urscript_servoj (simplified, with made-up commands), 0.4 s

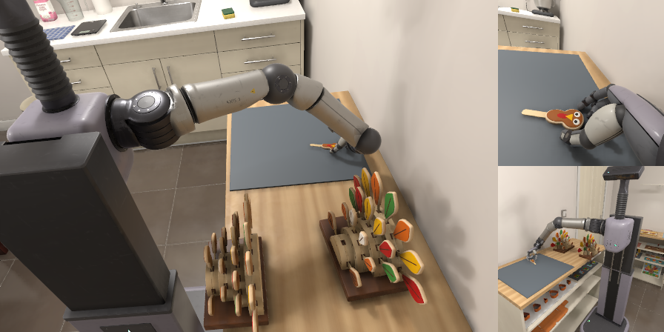R joints 103 67 -37 56 -89 69 102, 308 -613 18, 37 50 -79, 80 -60 0, 27, tips 13 12 104, 13 67 105, 6 37 62, -9 34 55. Torso joints 826. Base. Camera -519 -384 712, 74 5 -67, -3 -99 -11
servoj([1.7946, 1.1621, -0.6428, 0.9750, -1.5498, 1.2104, 1.7728])
rq_move(169)
set_thumb([0.013, 0.012, 0.104])
set_index([0.013, 0.067, 0.105])
set_middle([0.006, 0.037, 0.062])
set_ring([-0.009, 0.034, 0.055])
set_torso([0.826])
set_base([0.000, 0.000, 0.0000])

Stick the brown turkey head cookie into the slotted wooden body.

servoj([1.7911, 1.1628, -0.6389, 0.9733, -1.5513, 1.2089, 1.7737])
rq_move(196)
set_thumb([0.013, 0.018, 0.104])
set_index([0.013, 0.060, 0.105])
